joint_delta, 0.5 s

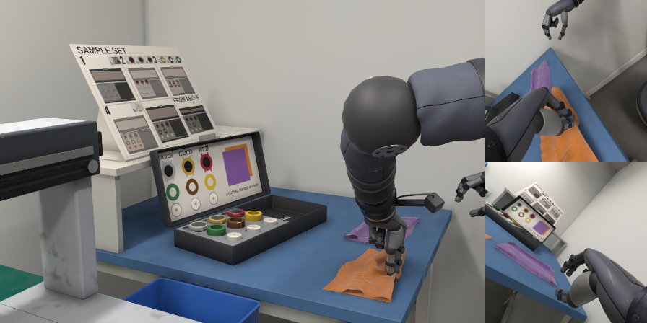R joints -19 51 -21 121 -57 -31 93, 473 -266 82, 71 4 -70, 70 12 71, 31, tips 15 24 125, 24 69 126, 6 70 125, -10 40 66, -21 39 59. L joints 78 39 -112 96 95 -26 -28, 484 77 23, 0 -2 -100, -24 97 -2, 0, tips 15 -39 125, 24 -48 125, 8 -48 126, -10 -42 56, -22 -42 51. Torso joints 767. Base. Camera 27 961 432, 69 -70 -20, -71 -70 0

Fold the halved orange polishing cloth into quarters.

R500499500499498501501499t500500500i500499500m500500500l499500500 L537511503530502474526500t501479492i497509497m498509495r500500500l500500500 T501 B500500500
